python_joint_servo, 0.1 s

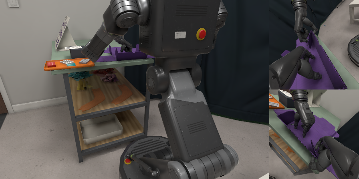R joints 50 42 -59 120 39 -68 52, 443 -76 855, -2 21 -98, 94 33 5, 15, tips 17 25 106, 17 67 107, 6 44 73, -10 40 65, -21 39 59. L joints 52 20 -42 83 74 -85 -50, 490 46 838, 1 -1 -100, 3 100 -1, 42, tips 14 -4 126, 15 -78 129, 6 -45 63, -11 -42 56, -22 -42 51. Torso joints 267. Base. Camera -610 445 1148, 82 -35 -44, -38 -92 2
right.servo_j([0.866, 0.731, -1.038, 2.098, 0.682, -1.193, 0.913])
right.gripper.move(0.015)
right.move_thumb(0.017, 0.025, 0.106)
right.move_index(0.017, 0.067, 0.107)
right.move_middle(0.006, 0.044, 0.073)
right.move_ring(-0.010, 0.040, 0.065)
right.move_little(-0.021, 0.039, 0.059)
left.servo_j([0.899, 0.343, -0.732, 1.449, 1.290, -1.478, -0.873])
left.gripper.move(0.042)
left.move_thumb(0.014, -0.004, 0.126)
left.move_index(0.015, -0.078, 0.129)
left.move_middle(0.006, -0.045, 0.063)
left.move_ring(-0.011, -0.042, 0.056)
left.move_little(-0.022, -0.042, 0.051)
torso.move(0.267)
base.move(0.000, 0.000, 0.000)

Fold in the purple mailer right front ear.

right.servo_j([0.851, 0.720, -1.039, 2.109, 0.644, -1.212, 0.957])
right.gripper.move(0.000)
right.move_thumb(0.018, 0.040, 0.101)
right.move_index(0.020, 0.054, 0.101)
right.move_middle(0.006, 0.044, 0.070)
right.move_ring(-0.010, 0.040, 0.063)
right.move_little(-0.020, 0.040, 0.056)
left.servo_j([0.880, 0.342, -0.742, 1.433, 1.278, -1.463, -0.888])
left.gripper.move(0.027)
left.move_thumb(0.015, -0.010, 0.126)
left.move_index(0.015, -0.084, 0.128)
left.move_ring(-0.011, -0.043, 0.056)
left.move_little(-0.022, -0.041, 0.051)
